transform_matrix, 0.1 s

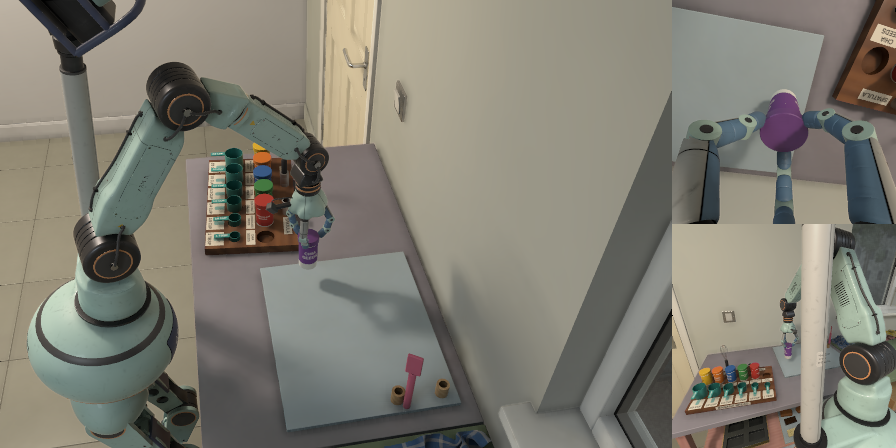R 437 114 164, 1 -1 -100, 36 93 0, 46, tips 0 -30 145, 27 15 145, -28 16 146. Base. Camera 223 -1117 1344, 17 72 -67, 98 -19 4
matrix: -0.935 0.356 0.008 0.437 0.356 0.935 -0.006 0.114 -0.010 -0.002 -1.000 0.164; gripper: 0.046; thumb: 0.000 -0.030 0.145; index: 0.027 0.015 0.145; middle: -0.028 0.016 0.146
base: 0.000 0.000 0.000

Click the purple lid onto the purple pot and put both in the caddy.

matrix: -0.967 0.256 0.003 0.411 0.256 0.967 0.002 0.159 -0.002 0.002 -1.000 0.163; gripper: 0.031; thumb: 0.000 -0.003 0.132; index: -0.007 -0.004 0.125; middle: 0.008 -0.005 0.124
